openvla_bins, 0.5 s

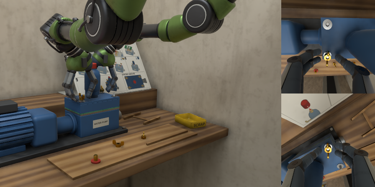R -153 -24 1122, -8 98 19, 95 2 32, 33, tips 0 -25 145, 12 25 147, -12 24 147. L -203 6 974, 1 97 24, 79 -16 60, 35, tips 0 26 145, 12 -26 146, -12 -26 146. Base. Camera 375, 3 -98 -21

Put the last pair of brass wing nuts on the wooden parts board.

127 128 128 128 128 126 61 128 129 128 128 126 128 128 126 128 128 129 128 128 128 130 39 128 120 125 128 135 126 128 135 126 128 128 128
